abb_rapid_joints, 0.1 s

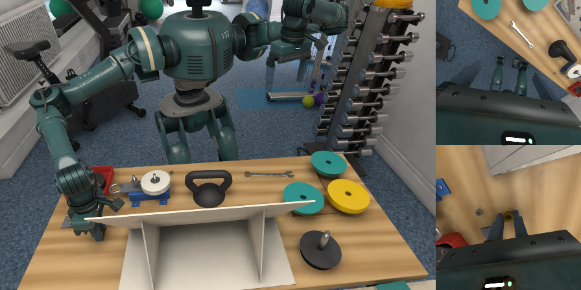R joints 43 74 -51 84 -101 81 -60, 426 -509 13, 1 0 -100, 92 -40 1, 21. L joints 111 31 -81 101 -68 106 -106, 404 103 311, 0 0 -100, 0 -100 0, 110. Torso joints 376. Base. Camera 935 -423 655, -68 38 -63, 49 87 0
T_ROB_R: MoveAbsJ [43.0,74.4,-51.5,84.3,-100.6,80.9,-60.0], vmax, fine, tool0;
T_ROB_R: g_MoveTo 21.0;
T_ROB_L: MoveAbsJ [110.5,31.4,-80.6,100.8,-68.3,105.7,-106.0], vmax, fine, tool0;
T_ROB_L: g_MoveTo 110.0;
Set_torso [376.4];
Set_base [0.0,0.0,0.0];

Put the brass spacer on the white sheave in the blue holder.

T_ROB_R: MoveAbsJ [43.8,75.0,-51.0,85.0,-100.3,82.2,-59.8], vmax, fine, tool0;
T_ROB_R: g_MoveTo 0.3;
Set_base [-0.1,0.1,0.0];
